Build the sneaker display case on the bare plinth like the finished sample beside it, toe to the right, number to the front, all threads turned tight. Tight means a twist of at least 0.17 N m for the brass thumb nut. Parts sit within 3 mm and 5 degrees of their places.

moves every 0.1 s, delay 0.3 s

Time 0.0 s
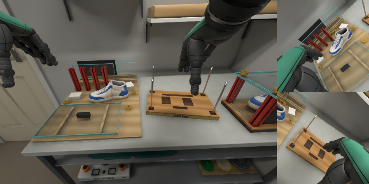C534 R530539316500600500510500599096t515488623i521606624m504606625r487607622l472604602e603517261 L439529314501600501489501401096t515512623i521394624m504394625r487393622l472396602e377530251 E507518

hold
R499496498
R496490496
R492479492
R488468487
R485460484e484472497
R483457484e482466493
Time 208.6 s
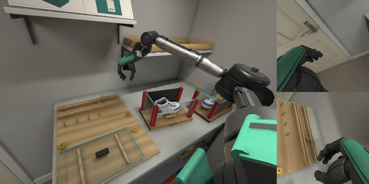C532 R490568387512597520405505532022t515528625i524565626m506565626r490540566l479539560e577537328 L384534253500600501566501425096t515512623i521394624m504394625r487393622l472396602e390543172 E458526

R465517539508520497500
R468519533508520497500
R473522527508520497500e443503500
R480523520507519496500e450504495
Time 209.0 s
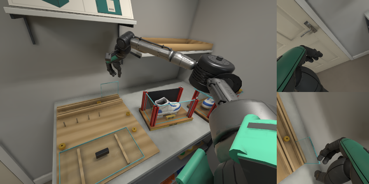C532 R474572402522594524418505556022t515528625i524565626m506565626r490540566l479539560e555534335 L384534253500600501566501425096t515512623i521394624m504394625r487393622l472396602e390543172 E458526

R486521514507518497500
R493516507506514498500
R497511503505509498500
hold
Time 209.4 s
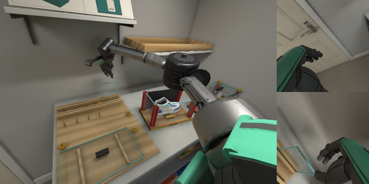C532 R463580414533591526436502577022t515528625i524565626m506565626r490540566l479539560e533535335 L384534253500600501567501425096t515512623i521394624m504394625r487393622l472396602e390543172 E458526

hold
R501500500500501500500
hold
hold
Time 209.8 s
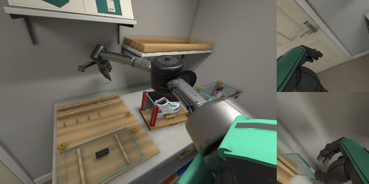C532 R461585416539588526447498585022t515528625i524565626m506565626r490540566l479539560e525537333 L384534253500600501566501425096t515512623i521394624m504394625r487393622l472396602e390543172 E458526

hold
R501500500
hold
R502501501
hold
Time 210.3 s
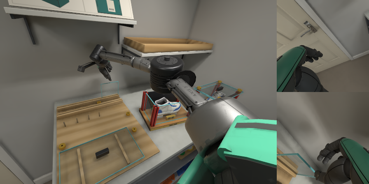C532 R461585416539588526448498585022t515528625i524565626m506565626r490540566l479539560e524538333 L384534253500600501566501425096t515512623i521394624m504394625r487393622l472396602e390543172 E458526

hold
hold
R500506499
R501512498501500501500
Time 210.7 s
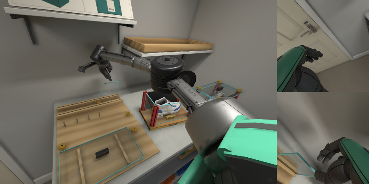C532 R461585416539588526448498585022t515528625i524565626m506565626r490540566l479539560e525538333 L384534253500600501566501425096t515512623i521394624m504394625r487393622l472396602e390543172 E458526

R501521498
R501523498501500501500
R500521499501500500500
R500514499
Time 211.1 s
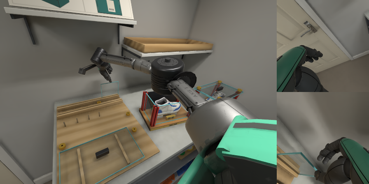C532 R461588416538588527448497585022t515528625i524565626m506565626r490540566l479539560e525539333 L384534253500600501566501425096t515512623i521394624m504394625r487393622l472396602e390543172 E458526

R500507500
hold
hold
hold
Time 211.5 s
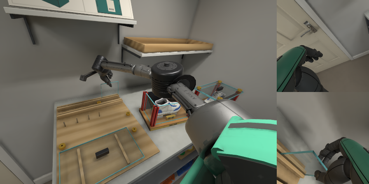C532 R461596415538588528448496585022t515528625i524565626m506565626r490540566l479539560e526542334 L384534253500600501566501425096t515512623i521394624m504394625r487393622l472396602e390543172 E458526

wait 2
R500498499
hold
R500499500
R500500500
hold
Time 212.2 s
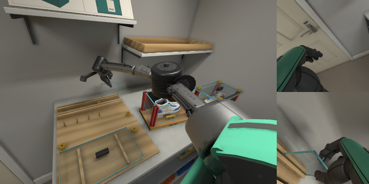C532 R461596415538588528448496585022t515528625i524565626m506565626r490540566l479539560e526542334 L384534253500600501566501425096t515512623i521394624m504394625r487393622l472396602e390543172 E458526

hold
Rt500506500i499494500m500494500
hold
Rt500506500i500494500m500494500
Rt500505500i500494500m500494500
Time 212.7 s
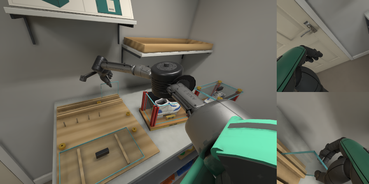C532 R461596415538588528448496585022t515529625i524565626m506565626r490540566l479539560e526542334 L384534253500600501566501425096t515512623i521394624m504394625r487393622l472396602e390543172 E458526

Rt500505500i500494500m500494500
Rt500505500i500494500m500494500
Rt499505499i500494499m500494499
Rt500503499i500498499m500498499
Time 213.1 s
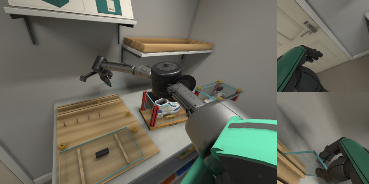C532 R461596415538588528448496585007t515536625i524557626m506557626r490540566l479539560e526542334 L384534253500600501566501425096t515512623i521394624m504394625r487393622l472396602e390543172 E458526

Rt500507497i499497498m500497498r500500499l500500499
Rt501512496i498496498m500496497r500500497l500500497
Rt501513495i498494498m499495497
Rt501512496r500500497
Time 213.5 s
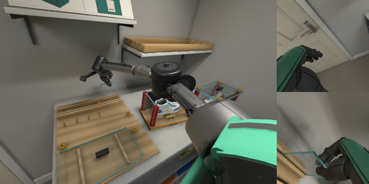C532 R461596415538588528448496585002t515537625i524554626m506554626r490540566l479539560e526542334 L384534253500600501566501425096t515512623i521394624m504394625r487393622l472396602e390543172 E458526

R500495500r500500497l501501497
R500488500
R501477499500499500500r500500497
R503466496500497500500r500500497l500500498e512482501
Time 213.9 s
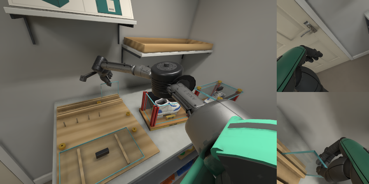C532 R461596415538588528448496585000t515539624i523554626m506554625r490540563l479539557e526542334 L384534253500600501566501425096t515512623i521394624m504394625r487393622l472396602e390543172 E458526

R510460489500494500500e527477503
R520461479500491500500r500501498l500500498
R530465471500489500500
R536469466500488499500
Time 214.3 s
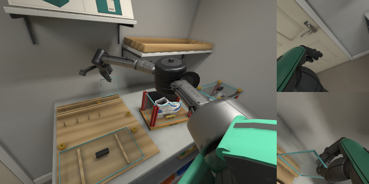C532 R462586414537588529446496584000t515539624i523554626m506554625r490540559l479540554e528539334 L384534253500600501566501425096t515512623i521394624m504394625r487393622l472396602e390543172 E458526

R538471465500488499500r499501499l500501499
R540473465500488499500
R541473467500489500500
R543474469500488499500r500501499l500501499
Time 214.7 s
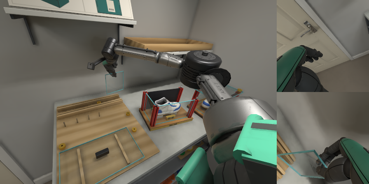C532 R473573403533588535434495575000t515539624i523554626m506554625r491541558l479540552e549532335 L384534253500600501566501425096t515512623i521394624m504394625r487393622l472396602e390543172 E458526

R546473472500487499500
R548474476499486499500
R551474481499485499500
R553476486500484499500
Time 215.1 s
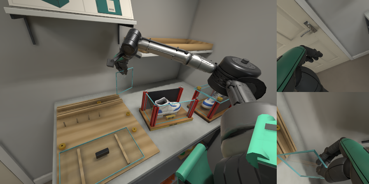C532 R489562391527587541422495562000t515539624i523554626m506554625r490542557l478542551e572534330 L384534253500600501566501425096t515512623i521394624m504394625r487393622l472396602e390543172 E458526

R555478492500483499500
R556481497500482499500
R558485502500481499500e524519474
R559489505500481499500e517519478
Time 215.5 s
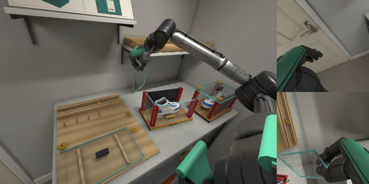C532 R509552384518587546411495545000t515539624i523554626m506554625r490542556l478542551e591540319 L384534253500600501566501425096t515512623i521394624m504394625r487393622l472396602e390543172 E458526

R560493508500481499500e512517483
R559495510500480499500e508512488
R559499511500481499500
R559503511500481499500
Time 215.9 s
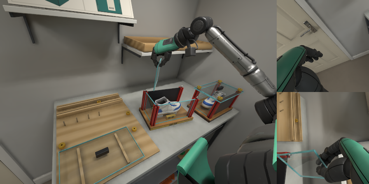C532 R532546384507587550402496520000t515539624i523554626m506554625r490542556l478542551e602546308 L385533253500600501566501425096t515512623i521394624m504394625r487393622l472396602e390542172 E458526

R558505511501482499500
R558508511501482499500
R556510511501482499500
R555512510500483499500
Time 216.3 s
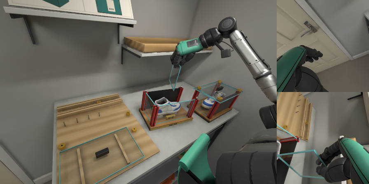C532 R554547389494586550400496494000t515539624i523554626m506554625r490542556l478542551e604550305 L384534253500600501566501425096t515512623i521394624m504394625r487393622l472396602e390543172 E458526

R545512508500486499500
R532511505500490498500
R517507502
R507502501500498498500
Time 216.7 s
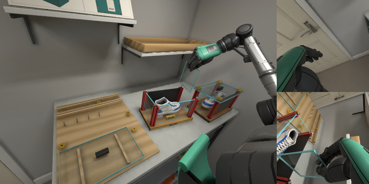C532 R576551393481586548405496470000t515539624i523554626m506554625r490542556l478542551e602547307 L384534253500600501566501425096t515512623i521394624m504394625r487393622l472396602e390543172 E458526

hold
hold
R500500500
hold
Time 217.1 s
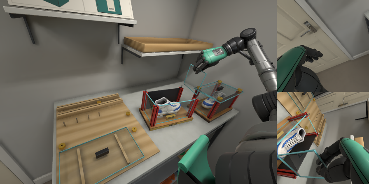C532 R583553394479586547407497463000t515539624i523554626m506554625r490542556l478542551e600545310 L384534253500600501566501425096t515512623i521394624m504394625r487393622l472396602e390543172 E458526

hold
R501500500499499502500
R502501500498498503500
R503505500498497503500
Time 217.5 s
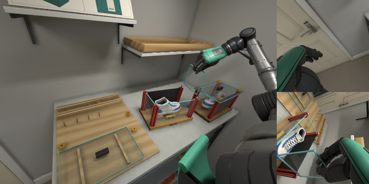C532 R583553394480586547407498463000t515539624i523554626m506554625r490542556l478542551e600544311 L384534253500600501566501425096t515512623i521394624m504394625r487393622l472396602e390543172 E458526

R502510500499498502500
R501513501
R500513501
R500510500
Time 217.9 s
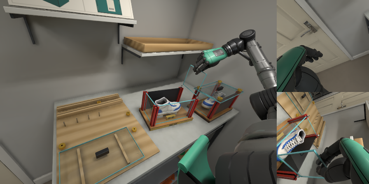C532 R583555394475586544408494460000t515539624i523554626m506554625r490542556l478542551e599543312 L385534253500600501566501425096t515512623i521394624m504394625r487393622l472396602e390543172 E458526

R500508499t501511496i499493497m500495498r500501499
R500506499499499500500
R500505499498499500500
R499505501498500499500
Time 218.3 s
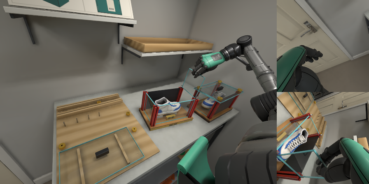C532 R583560394475586544408493460000t515539624i523554626m506554625r490542556l478542551e599545311 L384534253500600501566501425096t515512623i521394624m504394625r487393622l472396602e390543172 E458526

R499505503497500499500
R499505504497500499500
R498504504497500499500
hold
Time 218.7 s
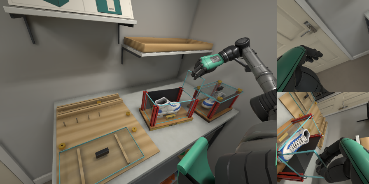C532 R583562394475587542409493460000t515539624i524553625m506554625r490543556l478542551e599545311 L384534253500600501566501425096t515512623i521394624m504394625r487393622l472396602e390543172 E458526

hold
hold
R500507499
R500517500
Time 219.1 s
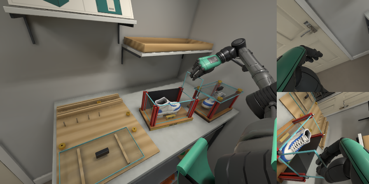C532 R583564395476589539408493460000t515539624i524553625m506554625r490543556l478542551e597543313 L384534253500600501566501425096t515512623i521394624m504394625r487393622l472396602e390542172 E458526

R501533500
R501543500
R501548500
R501545500e504510495 Le501500500
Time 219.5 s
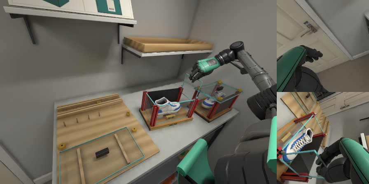C532 R583568396476589539408493460000t515539624i524553625m506554625r490543556l478542551e598544312 L384534253500600501566501425096t515512623i521394624m504394625r487393622l472396602e390543172 E458526

R500534499
R500522499
R500514499
R500510500
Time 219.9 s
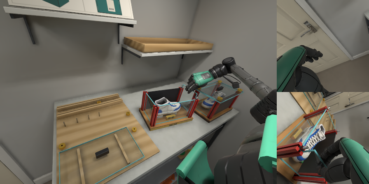C532 R583587396476589539408493460000t515539624i524553625m506554625r490543556l478542551e600548310 L384534253500600501566501425096t515512623i521394624m504394625r487393622l472396602e390543172 E458526

R500505500
hold
hold
hold
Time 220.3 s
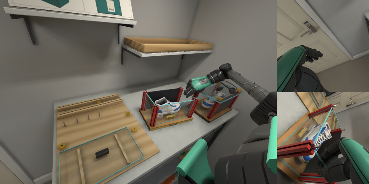C532 R583593395476589539409492460000t515539624i524553625m506554625r490543556l478542551e601549309 L384534253500600501566501425096t515512623i521394624m504394625r487393622l472396602e390543172 E458526

Rt501505499i499497499m500498499
Rt500499500i500499500m500499500
Ri500501500m500501500
Rt500499500i500502500m500502500
Rt500498500i500503500m500503500
Rt500497500i500503500m500503500
R500499500t500491500i500509500m500509500r500499504l500499503
Rt500487500i500514500m500514500
Rr500498507l501498506
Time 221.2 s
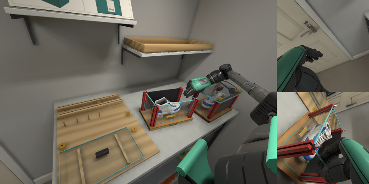C532 R583593395476589539409493460004t515537624i524556626m506556626r490543556l478542551e601549309 L384534253500600501566501425096t515512623i521394624m504394625r487393622l472396602e390543172 E458526

Rr500499504l500499503
Rt500498500l500500503
Rr500500502l500500502
hold
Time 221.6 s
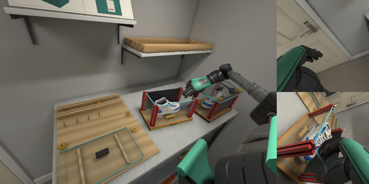C532 R583593395476589539409493460028t515525624i524568626m506568626r490541560l478541554e601549309 L384534253500600501566501425096t515512623i521394624m504394625r487393622l472396602e390543172 E458526

Rr500500502
Rr500500502l500500501
R500499500
hold
Rl501499501
R500495500
R500487500
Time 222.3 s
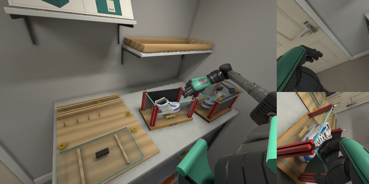C532 R583592395476589539409493460032t515523624i524570626m506571626r490541565l478540559e601549309 L384534253500600501566501425096t515512623i521394624m504394625r487393622l472396602e390543172 E458526

R497477497500497499500
R493467493500493498500r500500501
R485463485499488496500
R476465476498484495500
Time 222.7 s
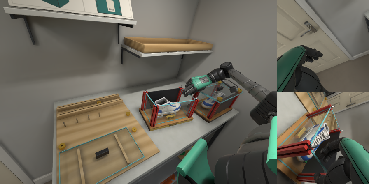C532 R583589395476589539409493460032t515523624i524570626m506571626r490541565l479539559e600549309 L384534253500600501566501425096t515512623i521394624m504394625r487393622l472396602e390543172 E458526

R468472468498482494500
R464478464499481494500
R461484462498481494500
R459490461498481495500e503505495
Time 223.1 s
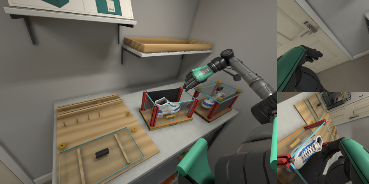C532 R576576388475591534417497445032t515523624i524570626m506571626r490541566l479539560e601548309 L384534253500600501566501425096t515512623i521394624m504394625r487393622l472396602e390543172 E458526

R458495460498481495500e502506497
R458500460498481495500
R458504460497481494500
R457508461497481494500
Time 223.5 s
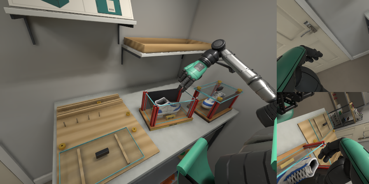C532 R560570373475593526433503425032t515523624i524570626m506571626r490541566l479539560e603549306 L384534253500600501566501425096t515512623i521394624m504394625r487393622l472396602e390543172 E458526

R457512462498480495500
R456515464498480495500
R456518465497481495500
R456521466497481495500
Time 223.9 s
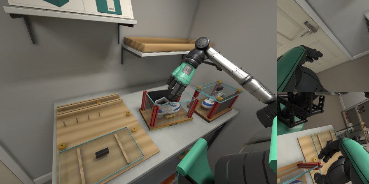C532 R544572357478596518455506411032t515523624i524570626m506571626r490541566l479539560e603549306 L384534253500600501566501425096t515512623i521394624m504394625r487393622l472396602e390543172 E458526

R456523468498481495500
R456524470498481495500
R456525471498481494500
R455525473498481495500e464484530
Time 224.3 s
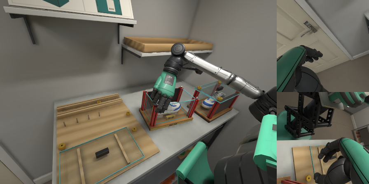C532 R527579343482598510481506402032t515523624i524570626m506571626r490541566l479539560e600546311 L384534253500600501566501425096t515512623i521394624m504394625r487393622l472396602e390543172 E458526

R454525474498481495500e457482531
R454524476499481495500
R454524476499481494500
R452522477498482495500
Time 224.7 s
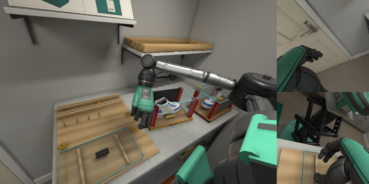C531 R509590332488599503508504400032t515523624i524570626m506571626r490541566l479539560e588542322 L384534253500600501567501425096t515512623i521394624m504394625r487393622l472396602e390543172 E458526

R451521477498482495500e431495518
R452519478499482495500e431495511
R460516481499485496500
R471512487499489498500
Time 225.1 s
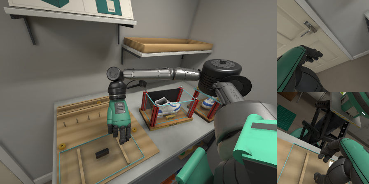C532 R491599322496600499533500406032t515523624i524570626m506571626r490541566l479539560e565536333 L384534253500600501567501425096t515512623i521394624m504394625r487393622l472396602e390543172 E458526

R484508493500494499500
hold
hold
hold
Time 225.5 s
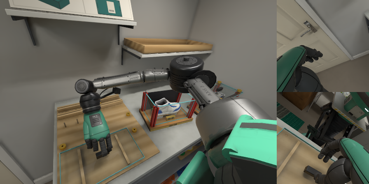C531 R477606315502600497551496414032t515523624i524570626m506571626r490541566l479539560e541537336 L384535253500600501567501425096t515512623i521394624m504394625r487393622l472396602e390543172 E458526

hold
R500506500
R499513500
R499520501499500500500
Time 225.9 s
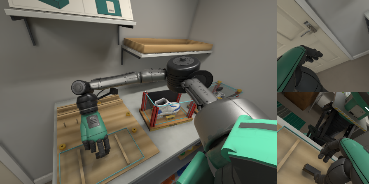C531 R476606315502600498551497414032t515523624i524570626m506571626r490541566l479539560e538537336 L384535253500600501567501425096t515512623i521394624m504394625r487393622l472396602e390543172 E458526

R499523501e494507500
R500520500
R500514499
R500507500
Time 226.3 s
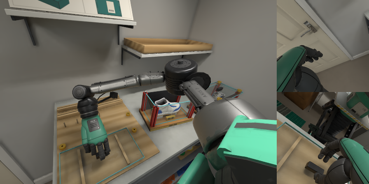C531 R476612315502600497551496414032t515523624i524570626m506571626r490541566l479539560e537539336 L384535253500600501567501425096t515512623i521394624m504394625r487393622l472396602e390543172 E458526

hold
hold
hold
Rt500505500i500494500m500494500
